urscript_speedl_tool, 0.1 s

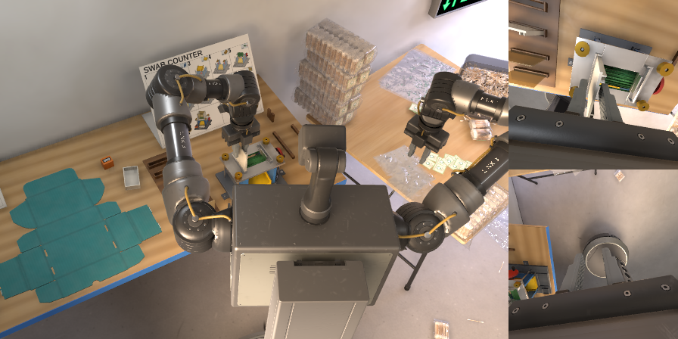R 544 1245 1110, 0 100 0, 73 0 -68, 29. L 29 1383 1223, 0 100 0, 87 0 50, 20. Base. Camera 1557, 4 77 64, 100 -5 0

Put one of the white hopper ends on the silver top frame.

speedl(in_tool([0.000, 0.000, 0.000, 0.00, 0.00, 0.00]), a=5) # right
rq_move(188) # right
speedl(in_tool([0.000, 0.000, 0.000, 0.00, 0.00, 0.00]), a=5) # left
rq_move(199) # left
set_base([0.000, 0.000, 0.00])
